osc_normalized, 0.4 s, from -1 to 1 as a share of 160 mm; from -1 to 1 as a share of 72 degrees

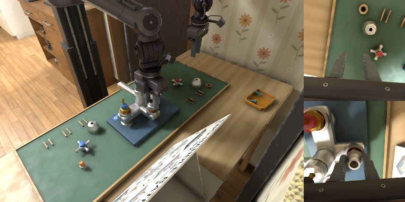R 520 9 114, 0 0 -100, 99 11 0, 29. L 418 342 159, 0 0 -100, 28 -96 0, 32. Base. Camera 934 -297 580, -60 45 -66, 62 78 -4

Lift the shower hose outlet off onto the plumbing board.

[0.013, -0.065, 0.139, -0.001, 0.001, -0.012, 1.00, 0.060, -0.203, -0.001, 0.000, 0.000, 0.000, 0.41, 0.000, 0.000, 0.000]
